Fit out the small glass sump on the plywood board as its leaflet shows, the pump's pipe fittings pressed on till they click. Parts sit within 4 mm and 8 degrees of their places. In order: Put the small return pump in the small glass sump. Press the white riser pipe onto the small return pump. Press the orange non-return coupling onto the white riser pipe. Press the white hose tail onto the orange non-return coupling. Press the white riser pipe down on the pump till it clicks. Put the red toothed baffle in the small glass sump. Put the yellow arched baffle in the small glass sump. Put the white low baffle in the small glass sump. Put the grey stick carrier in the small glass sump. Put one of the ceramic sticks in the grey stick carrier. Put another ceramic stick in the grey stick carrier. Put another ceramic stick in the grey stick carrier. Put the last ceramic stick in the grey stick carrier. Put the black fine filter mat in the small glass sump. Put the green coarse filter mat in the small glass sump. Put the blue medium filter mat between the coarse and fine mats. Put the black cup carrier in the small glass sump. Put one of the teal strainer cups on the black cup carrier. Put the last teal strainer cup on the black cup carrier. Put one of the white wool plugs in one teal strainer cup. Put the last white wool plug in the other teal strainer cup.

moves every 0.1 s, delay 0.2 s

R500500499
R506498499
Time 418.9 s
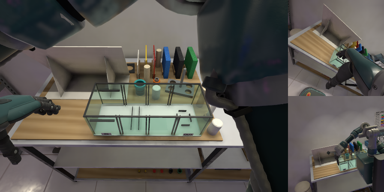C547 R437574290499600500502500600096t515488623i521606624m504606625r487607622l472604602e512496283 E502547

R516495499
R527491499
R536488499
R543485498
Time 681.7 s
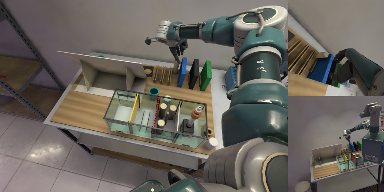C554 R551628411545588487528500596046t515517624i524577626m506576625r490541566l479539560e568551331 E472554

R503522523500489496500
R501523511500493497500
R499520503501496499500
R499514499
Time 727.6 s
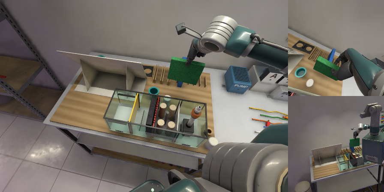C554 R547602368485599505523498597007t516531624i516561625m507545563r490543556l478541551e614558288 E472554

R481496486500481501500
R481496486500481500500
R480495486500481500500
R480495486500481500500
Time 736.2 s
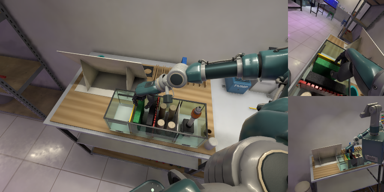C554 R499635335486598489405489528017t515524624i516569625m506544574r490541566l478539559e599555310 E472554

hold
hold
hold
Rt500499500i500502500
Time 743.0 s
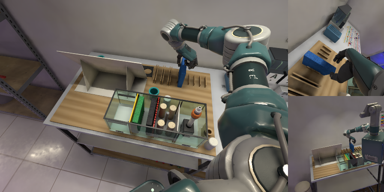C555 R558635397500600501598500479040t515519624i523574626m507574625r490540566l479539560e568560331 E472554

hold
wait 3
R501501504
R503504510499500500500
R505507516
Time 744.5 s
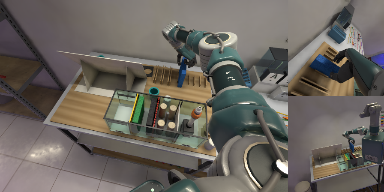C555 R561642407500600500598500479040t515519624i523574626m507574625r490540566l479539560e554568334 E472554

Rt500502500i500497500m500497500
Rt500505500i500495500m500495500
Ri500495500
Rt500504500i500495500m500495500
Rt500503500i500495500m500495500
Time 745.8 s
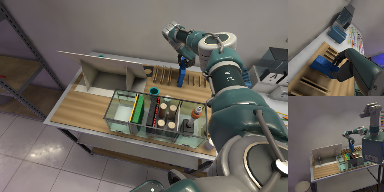C555 R561642407500600500598500479023t515525624i524562626m506563625r490540566l479539559e554568334 E472554

Ri499493498m500494498r500500497l501501497
hold
Rt502510498r500500497l500500498
Rr500500497l500500498
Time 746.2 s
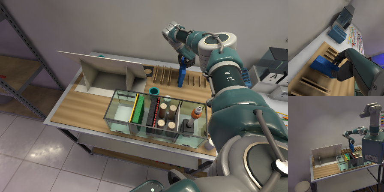C555 R561642407500600500598500479019t515528624i523561625m507562625r490540562l479540555e554568334 E472554

hold
Rr499501497l500501498
R500498497
Rt501510498i499493499m499496499
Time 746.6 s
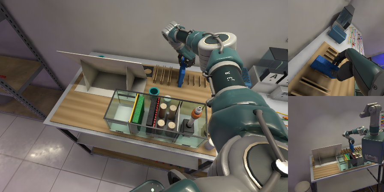C555 R561642407500600500598500479017t515529624i523560625m507561625r491540559l479540553e554568334 E472554

Rr500501499l500501499
hold
hold
R499491498t501511497m500496498r500502499
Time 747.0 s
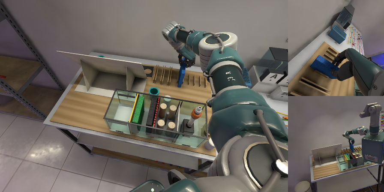C555 R561642407500600500598500479016t515529624i523560626m506560625r490542557l478541551e554567334 E472554

R499483497
R500474497e506484501
R500468497500498500500
R498464495500491500500
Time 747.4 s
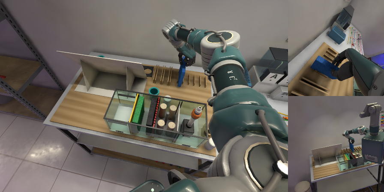C555 R561638406500600500598500479016t515529624i523560626m506560625r490543556l478542551e557563334 E472554

R496466491500485500500
R493470488500482500500
R490475486500481500500
R488479484499481500500
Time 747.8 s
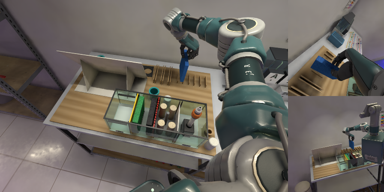C555 R560624405500600500600500494016t515530624i523559626m506560625r490543556l478542551e569554331 E472554

R487483482499481500500
R487486481500481500500
R487488482500481500500
R487490482500481500500e517494489
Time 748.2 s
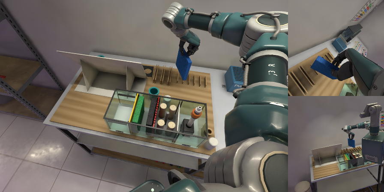C555 R555616399501600500597499522016t515530624i523559626m506560625r490543556l478542551e579550326 E472554

R486491482500480500500
R486492481499480500500
R487493482499481500500
R487494482500481500500
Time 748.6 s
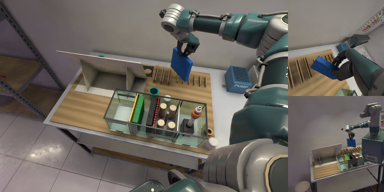C554 R549612392501600500587499549015t515530624i523559626m506560625r490543556l478542551e586548321 E472554

R487494483500481501500
R487494483500481501500
R487494483500481500500
R488494483500481500500
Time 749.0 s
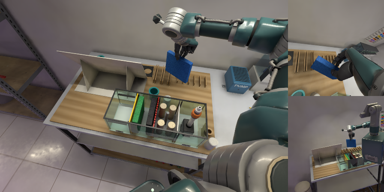C554 R544609385501600500570500571015t515530624i523559626m506560625r490543556l478542551e592549316 E472554

R488494483500481500500
R488494483499481500500
R488494484499481500500
R488494484500481501500i499493497m500497499
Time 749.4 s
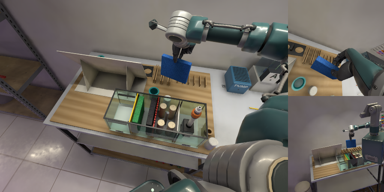C554 R539607378501600500547499588015t515530624i523559626m506560625r490543556l478542551e597550312 E472554

R488494484500481501500
R488494483500481500500
R488495483500481500500
R487495483500481500500
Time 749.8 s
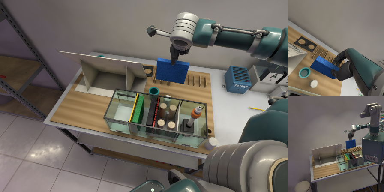C554 R534605372501600500521500598015t515530624i523559625m506560625r490543556l478542551e601551307 E472554

R488494484500481500500
R488494484500481501500
R488494483500481501500
R488494483500481500500
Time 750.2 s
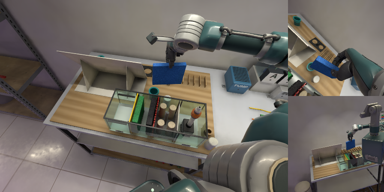C554 R529603366502600500493500600015t515530624i523559625m506560625r490543556l478542551e605552303 E472554

R488494483500481500500
R487494483499481500500
R487494483499481500500
R487494483500481501500
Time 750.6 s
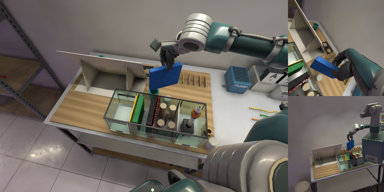C554 R524601359501600501466500594015t515530624i523559625m506560625r490543556l478542551e607553300 E472554

R487494482500481501500
R487494481500480500500
R486494482500480500500
R486493482500481500500
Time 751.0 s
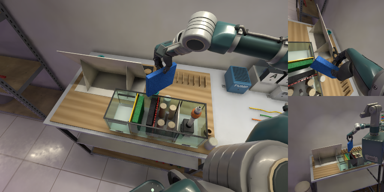C554 R518599353501600500441500581015t515530624i523559625m506560625r490543556l478542551e608553299 E472554

R486494481499481500500
R485494479499481500500
R484495478500481500500
R483497478500481500500
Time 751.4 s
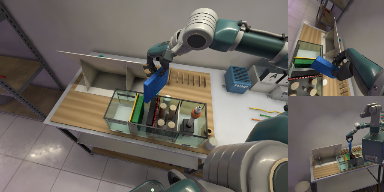C554 R513596345501600500421501561015t515530624i523559625m506560625r490543556l478542551e607553300 E472554

R483501478499481500500
R485507480499483501500e496496505
R488512483500485501500
R493516488500489500500
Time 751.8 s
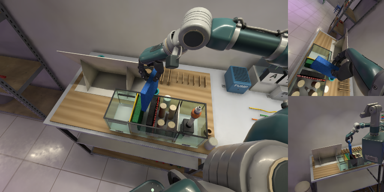C554 R506596337501600500407501536015t515530624i523559625m506560625r490543556l478542551e605551303 E472554

R496517493500492500500
R498513497500495500500
R499509498
R499505499
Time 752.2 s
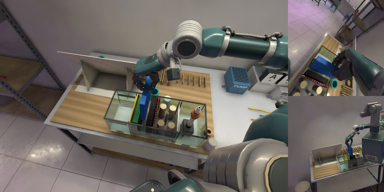C554 R503604333501600500402501522015t515530624i523559625m506560625r490543556l478542551e604553304 E472554

R500502499500500500500
hold
R500500498
R499500498
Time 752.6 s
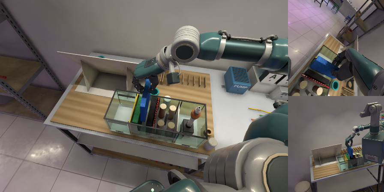C554 R503606333501600500402501521015t515530624i523559625m506560625r490543556l478542551e604553304 E472554

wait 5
R499500499
hold
hold
Rt503510497
hold
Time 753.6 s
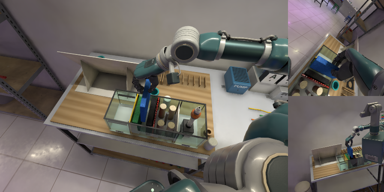C554 R503606333501600500402501521015t515530624i523559625m506560625r490543556l478542551e604553305 E472554

hold
hold
hold
hold
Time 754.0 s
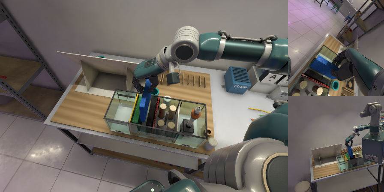C554 R503606333501600500402501521015t516530624i523559625m506560625r490543556l478542551e604553305 E472554

R499503499
R499507499500500501500
R498512499
R498516499500500501500
R498520498501500501500
R499524497
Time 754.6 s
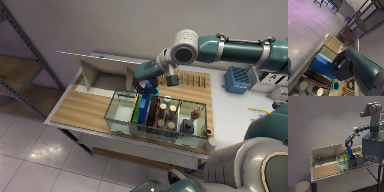C554 R503610333500600500402500521015t516530624i523559625m506560625r490543556l478542551e603554305 E472554

R499529496502500500500
R499533496503500499500
R499535496504500499500t501510498
R499534496504500500500
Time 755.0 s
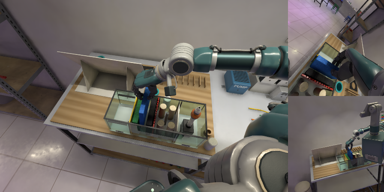C554 R502621333500600502402499521015t516530624i523559625m506560625r490543556l478542551e602555306 E472554

R499528497
R499522497502500500500
R499516497
R499511497
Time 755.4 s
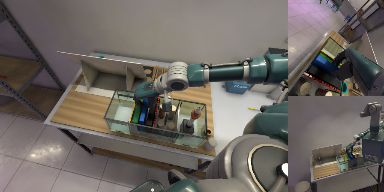C554 R502634332500600506402499521015t515530624i523559625m506560625r490543556l478542551e600558309 E472554

R499507498
R499504498
R500502498
R500501499
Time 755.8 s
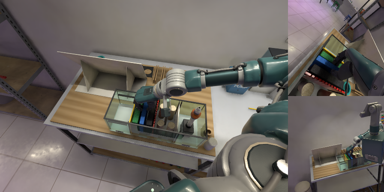C554 R502639332501600507402499521015t515530624i523559625m506560625r490543556l478542551e599559310 E472554

R500501499
hold
hold
hold
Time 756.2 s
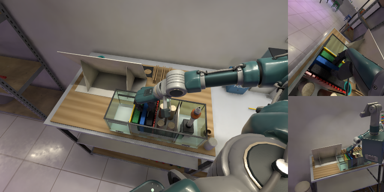C554 R502640332501600507402499521015t515530624i523559625m506560625r490543556l478542551e599559310 E472554

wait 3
Rt500505499i500497499m500499500
Rt500501500i500499500m500499500
Rt500499500i500501500m500501500
Rt500499500i500502500m500502500
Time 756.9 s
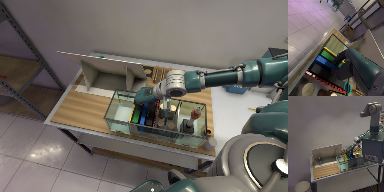C554 R502640332501600507402499521017t515529624i524560625m506560625r490543556l478542551e599559310 E472554

Rt500498500i500502500m500503500
Rt500498500i500503500m500503500
Rt500495500i500507500m500506500r500498503l500500502
Rt500497500r500499503l500499503
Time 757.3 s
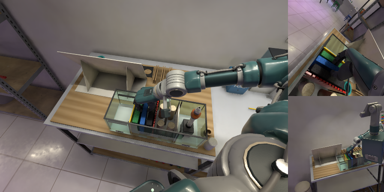C554 R502640332500600507402499521022t515526625i524562626m506564625r490543556l478542551e599559310 E472554

Rt500499500m500504500r500498506l501497504
Ri500502500r500499504l501498505
Rl500500503
Rr500500502l500500503
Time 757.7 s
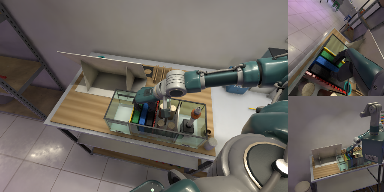C554 R502640332500600507402499521031t515524624i524569626m506569625r490541562l479539556e599559310 E472554

Rr500500502
Rr500500502
Rr500500502l500500501
R499495498
R499488498
R499480498r500499501
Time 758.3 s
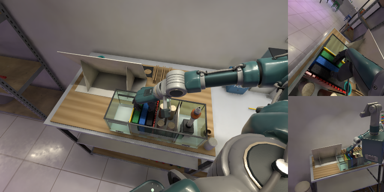C554 R502640332501600507402499521031t515524624i524569626m506569625r490541565l478539559e600559309 E472554

R499476498
R499477499
R499482498
R499488498
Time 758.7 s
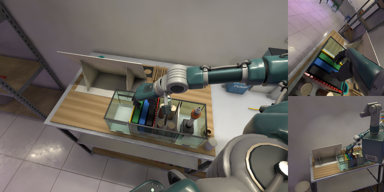C554 R502631332500600507402499521031t515524624i524569626m506569625r490540566l478539559e602557307 E472554

hold
R500499499
hold
hold
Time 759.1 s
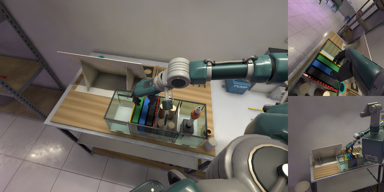C554 R502627332500600507402499521031t515524624i524569626m506569625r490540566l478539559e602557307 E472554

B502502501
B508509504
B517518508
B527528512
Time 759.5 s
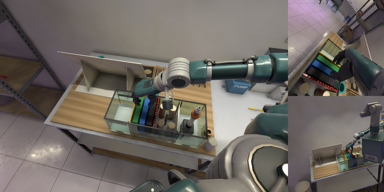C554 R502627332500600507402499521031t515524624i524569626m506569625r490540566l478539559e601557307 E472554

R495500500 B534536515
B539543518
B543547520
B544548520
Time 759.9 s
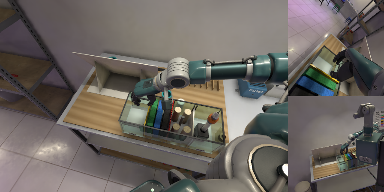C554 R501627332500600507402499521031t515524625i524569626m506569625r490540566l478539559e601557307 E472554

B544547520
B541545519
B537540517
B531533514
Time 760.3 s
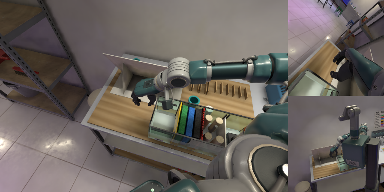C554 R502627332501600507402499521031t515524624i524569626m506569625r490540566l478539559e603557306 E472554

B524525511
B515516507
hold
hold
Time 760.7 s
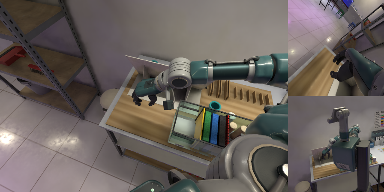C555 R503627332501600507402499521031t515524625i524569626m506569625r490540566l478539559e604557305 E472554

hold
hold
hold
hold
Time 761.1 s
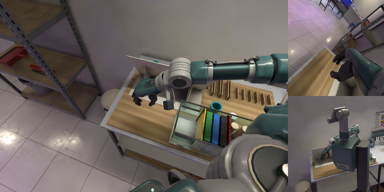C554 R502627332500600507402499521031t515524624i524569626m506569625r490540566l478539559e602557307 E472554

hold
hold
hold
R499490498t500503500i500498500m500499500
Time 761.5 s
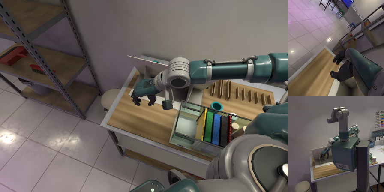C554 R502627332501600507402499521031t515524625i524569626m506569625r490540566l478539559e602557307 E472554

R499479499t501507499i500496499m500497499r500500499l501500499
R501468500t500502500i500498500m500499500r500501500l501500500
R504462502501500499500t500505499i500497500m500497500r500500499
R513461510502500499500t500498500i500501500m500500501r500500501l500500501
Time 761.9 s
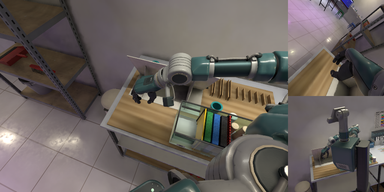C554 R502620332500600507402499521024t515528624i524566625m506567625r490540566l479539559e604555305 E472554

R523465519503500499500
R532475527504501499500i500501500
R536485531504501499500
R538492533504501499500
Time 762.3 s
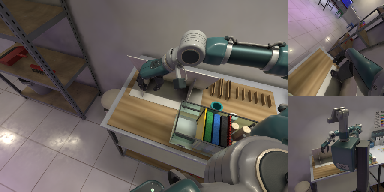C554 R511605340502599511402499521026t515527624i524567625m506567626r490540566l479539560e609554298 E472554

R539495533504501499500
R539496533504501499500
R539497533505501499500
R539497533505501498500
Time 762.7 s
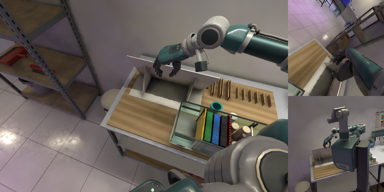C554 R528603355503599516403499523026t515526624i524567625m506567626r490540566l479539560e612554291 E472554

R539497533505501498500
R539496533505501498500
R539497532505501499500e500503500
R538497532505501499500e499503503
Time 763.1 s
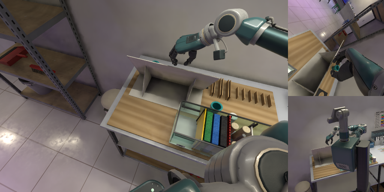C554 R545602370505597523403499524026t515526624i524567625m506567626r490540566l479539560e613554289 E472554

R539498533506501498500
R539499533506501498500
R538503533506501498500
R537509532505501498500
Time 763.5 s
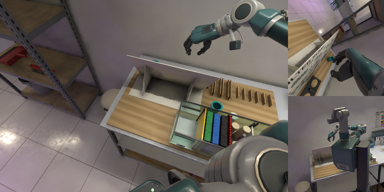C554 R562600384507595530403499525026t515526624i524567625m506567626r490540566l479539560e612554291 E472554

R537515531505501498500
R534523528505501498500
R530531524505502498500e489501517
R523540519506502498500e490502517
